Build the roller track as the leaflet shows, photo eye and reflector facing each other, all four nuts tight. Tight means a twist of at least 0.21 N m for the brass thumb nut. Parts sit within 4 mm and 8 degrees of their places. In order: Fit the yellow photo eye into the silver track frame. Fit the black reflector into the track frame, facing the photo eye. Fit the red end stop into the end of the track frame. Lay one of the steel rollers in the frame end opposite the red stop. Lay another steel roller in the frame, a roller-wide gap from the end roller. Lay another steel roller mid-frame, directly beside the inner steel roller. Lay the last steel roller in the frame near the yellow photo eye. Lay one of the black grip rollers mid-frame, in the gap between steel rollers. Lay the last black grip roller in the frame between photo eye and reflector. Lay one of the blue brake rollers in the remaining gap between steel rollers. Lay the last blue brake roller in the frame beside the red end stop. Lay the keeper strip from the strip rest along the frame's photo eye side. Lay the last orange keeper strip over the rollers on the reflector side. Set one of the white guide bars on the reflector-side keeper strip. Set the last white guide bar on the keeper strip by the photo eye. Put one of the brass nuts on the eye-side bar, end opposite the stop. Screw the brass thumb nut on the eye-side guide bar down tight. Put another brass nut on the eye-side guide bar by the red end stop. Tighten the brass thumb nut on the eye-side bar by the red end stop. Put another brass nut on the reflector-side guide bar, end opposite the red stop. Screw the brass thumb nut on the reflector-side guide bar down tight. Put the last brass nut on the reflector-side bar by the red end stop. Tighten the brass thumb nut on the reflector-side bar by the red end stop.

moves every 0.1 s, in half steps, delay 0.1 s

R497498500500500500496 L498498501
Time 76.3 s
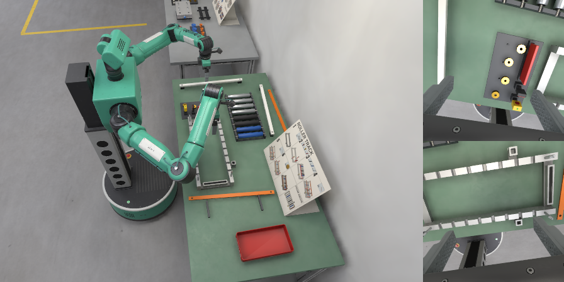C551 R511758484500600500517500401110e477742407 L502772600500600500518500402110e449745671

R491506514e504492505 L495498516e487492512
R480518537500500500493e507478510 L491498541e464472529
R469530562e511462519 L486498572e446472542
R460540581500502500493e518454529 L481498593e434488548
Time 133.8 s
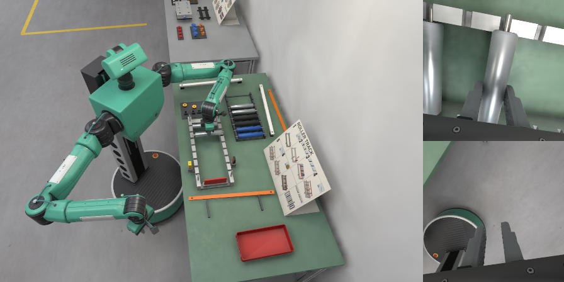C551 R439786360500600500448500415022e348747367 L508814513500600500515500401029e534761601

L495530504
L500522503
L500520503e499504498
L498512501
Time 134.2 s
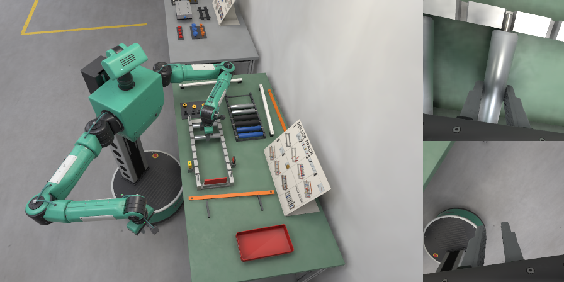C551 R439786360500600500448500415022e348747367 L507821513499600500515500401029e534766602

hold
L498498501
hold
L498500501500500500515
L498500501500500500510
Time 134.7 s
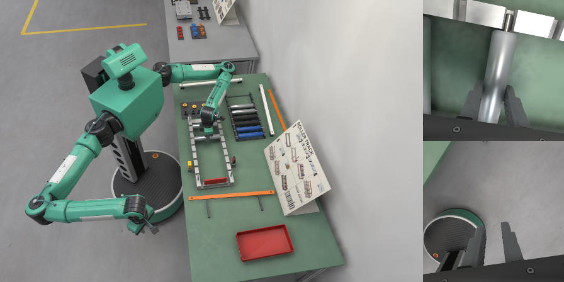C551 R439786360500600500448500415022e348747367 L507822513500600500515500401031e534766601

hold
L500498503
L500496503
L500480503
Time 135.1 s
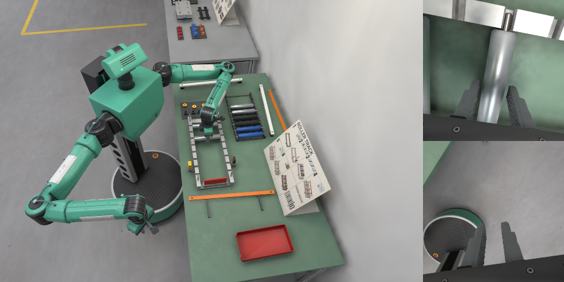C551 R439786360500600500448500415022e348747367 L507822513500600500515500401039e534766601

L501462504
L510446510
L525442521
L551460540
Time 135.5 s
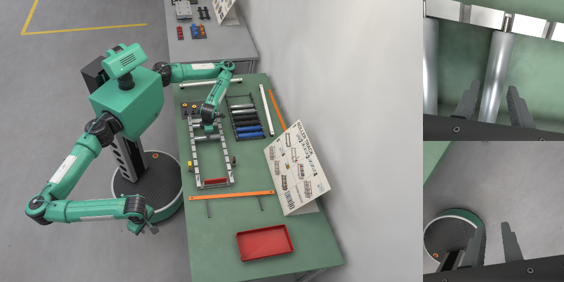C551 R439786360500600500448500415022e348747367 L508816513500600500515500401039e534763602

L574484555
L587500563
L589502564e468482568
L584500568
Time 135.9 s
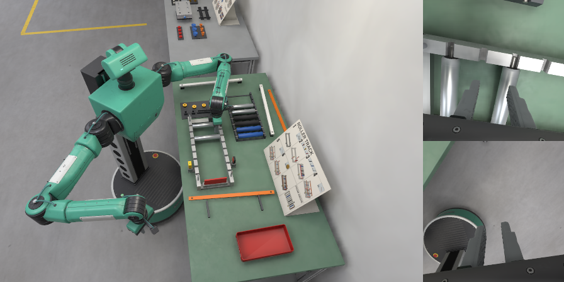C551 R439786360500600500448500415022e348747367 L524811525499600500515500401039e527758619

L577500572
L569500581
L562500589
L552500596
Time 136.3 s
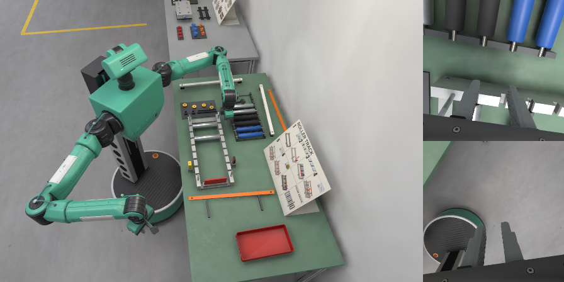C551 R439786360500600500448500415022e348747367 L538811538499600500515500401039e521756630

L542500598
L530500602
L524500604
L520500606
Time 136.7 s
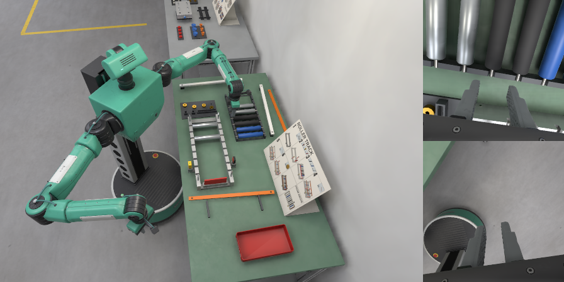C551 R439786360500600500448500415022e348747367 L547811559500600500515500401039e509754643

L518500603
L514500584
L509500560
L503500532
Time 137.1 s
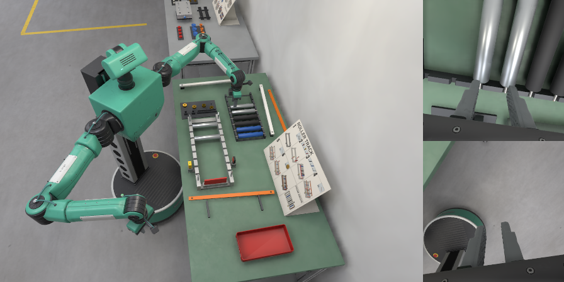C551 R439786361500600500448500415022e348747367 L551812579500600500515500401039e496750654

L501498512
hold
hold
hold
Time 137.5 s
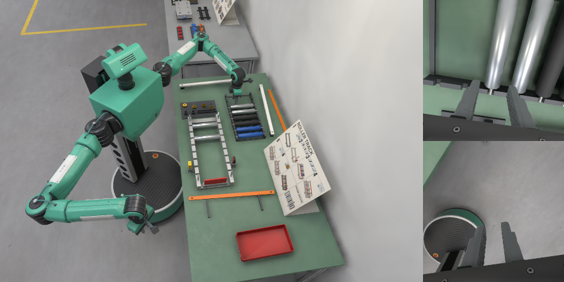C551 R439786360500600500448500415022e348747367 L552812583500600500515500401039e494750655

hold
L497498500
L496498498
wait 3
L518506504
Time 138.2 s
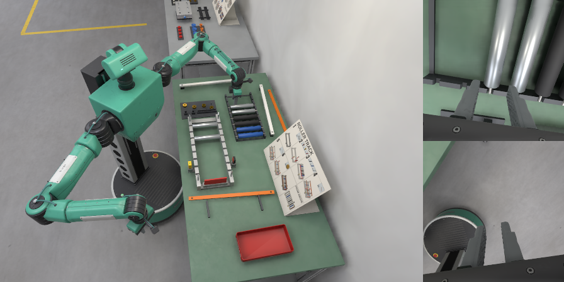C551 R439786360500600500448500415022e348747367 L551812583500600500515500401039e494750655

L539516506
L560530508
L567538511
L547546508
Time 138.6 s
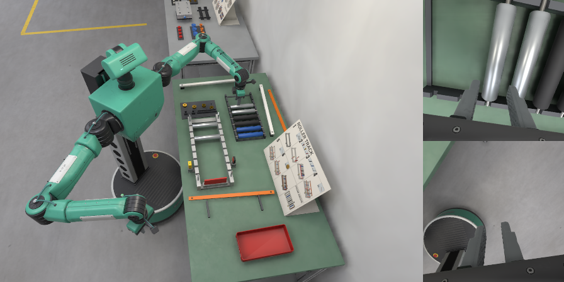C551 R439786360500600500448500415022e348747367 L561816584500600500515500401039e499752652

L521548505
L502542503
L498530501
L497514500
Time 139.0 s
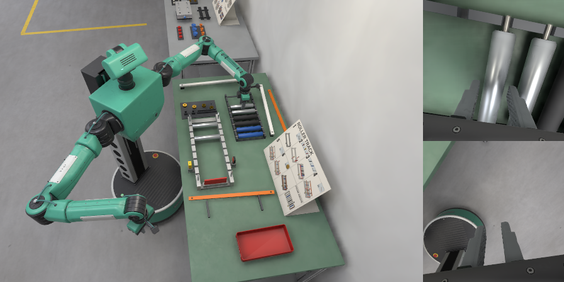C551 R439786360500600500448500415022e348747367 L565826585500600500515500401039e501753650

hold
L498498501
L498498501500500500461
hold
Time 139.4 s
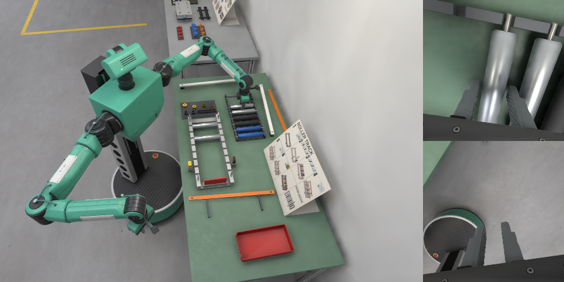C551 R439786360500600500448500415022e348747367 L565827585500600500515500401039e501754650

hold
hold
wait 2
L498478501
L498454497
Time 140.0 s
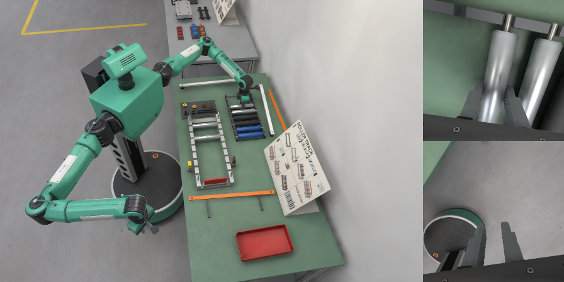C551 R439786360500600500448500415022e348747367 L565826585500600500515500401029e501753650

L495430479e508490497
L488422457e519490486
L482440427
L477468408
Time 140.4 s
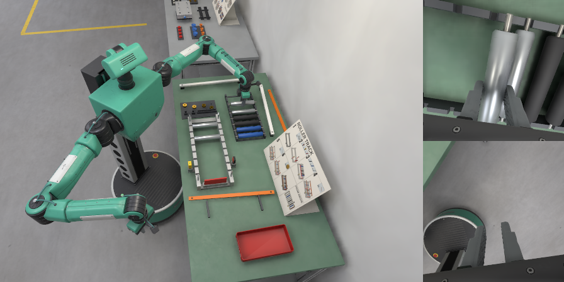C551 R439786361500600500448500415022e348747367 L563812577500600500516500401029e504752648

L476486396
L475488394
L468490395
L465490397e553504437
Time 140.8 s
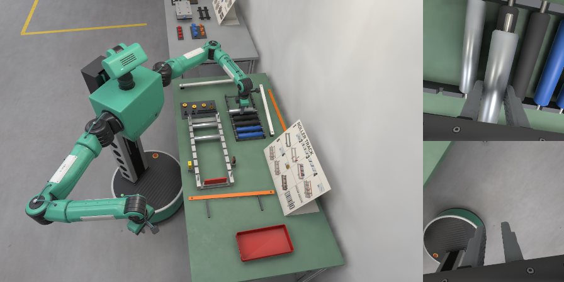C551 R439786360500600500448500415022e348747367 L559811557500600500515500401029e513754640

L457492400
L451490402
L443492408
L437490413
